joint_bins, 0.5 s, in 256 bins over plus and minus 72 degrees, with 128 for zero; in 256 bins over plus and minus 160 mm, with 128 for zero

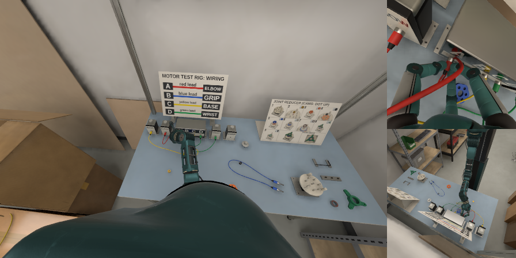R joints -24 15 82 37 -61 81, 551 250 53, 58 11 -81, 19 -98 0, 4, tips 0 -20 150, 5 3 154, -5 3 154. Torso joints 706. Base. Camera 96 19 812, 57 17 -80, 29 -96 0

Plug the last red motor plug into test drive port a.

127 124 134 127 127 130 59 128 128 128 128 128 128 128 128 128 128 128 128 128
